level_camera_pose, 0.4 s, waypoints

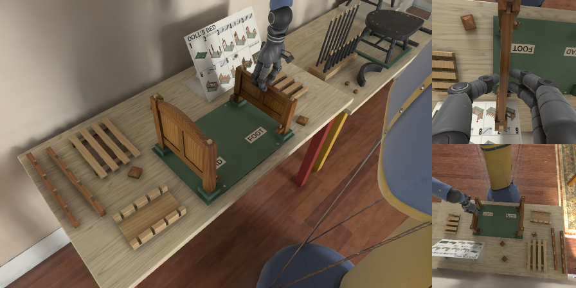R 209 737 929, -4 100 -3, -73 -5 -68, 17, tips 0 -21 177, 15 19 178, -15 19 178. Base. Camera 1694, 2 77 64, 100 -2 0
R552684482496600497427495432017t500500500i500500500m500500500 B500500500

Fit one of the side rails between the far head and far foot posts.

R552684482496600497427495432026t500496500i500505500m500505500
